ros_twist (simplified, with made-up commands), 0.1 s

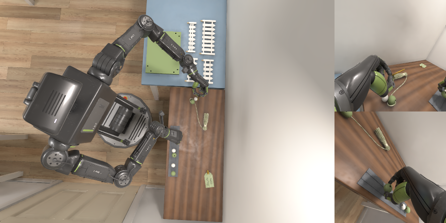R 476 76 46, 15 -31 -94, 91 42 1, 14, tips 15 27 124, 15 68 125, 7 44 67, -10 40 59, -21 39 54. L 490 361 112, 34 -77 -55, -94 -24 -24, 0, tips 18 -38 106, 19 -50 108, 7 -44 63, -10 -42 56, -22 -42 51. Base. Camera 415 82 1263, -5 10 -99, 89 46 0

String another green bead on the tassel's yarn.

right_twist: {linear: {x: 0.002, y: 0.047, z: 0.117}, angular: {x: 0.36, y: -0.01, z: 0.00}}
right_gripper: {position: 0.000}
right_thumb: {thumb_x: 0.000, thumb_y: 0.000, thumb_z: 0.000}
right_index: {index_x: 0.000, index_y: 0.000, index_z: 0.000}
right_middle: {middle_x: 0.000, middle_y: 0.000, middle_z: 0.000}
right_ring: {ring_x: 0.000, ring_y: 0.000, ring_z: 0.000}
right_little: {little_x: 0.000, little_y: 0.000, little_z: 0.000}
left_twist: {linear: {x: 0.000, y: 0.000, z: 0.000}, angular: {x: 0.00, y: 0.00, z: 0.00}}
left_gripper: {position: 0.000}
left_thumb: {thumb_x: 0.000, thumb_y: 0.000, thumb_z: 0.000}
left_index: {index_x: 0.000, index_y: 0.000, index_z: 0.000}
left_middle: {middle_x: 0.000, middle_y: 0.000, middle_z: 0.000}
left_ring: {ring_x: 0.000, ring_y: 0.000, ring_z: 0.000}
left_little: {little_x: 0.000, little_y: 0.000, little_z: 0.000}
cmd_vel: {linear: {x: 0.000, y: 0.000}, angular: {z: 0.00}}
